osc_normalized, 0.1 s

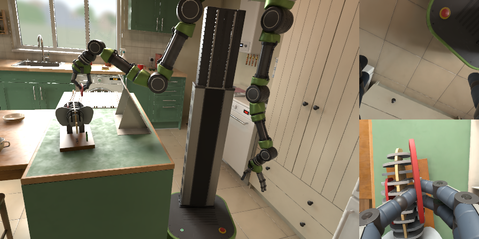R 29 -748 1124, -26 -11 -96, -33 94 -2, 0, tips 0 -9 144, 12 7 146, -12 7 146. L 144 266 628, 8 5 -100, -82 -56 -10, 126, tips 0 75 145, 12 -74 147, -12 -74 147. Base. Camera 1265 -352 1427, -93 11 -34, 8 99 9

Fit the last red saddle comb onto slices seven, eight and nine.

[0.071, -0.006, -0.043, 0.060, -0.013, -0.006, 1.00, 0.000, 0.000, 0.000, 0.000, -0.007, -0.006, 0.000, -0.009, -0.003, 0.002, 0.000, 0.000, 0.000, 0.000, 0.000, -1.00, 0.000, 0.000, 0.000, 0.000, 0.000, 0.000, 0.000, 0.000, 0.000, 0.000, 0.000, 0.000]
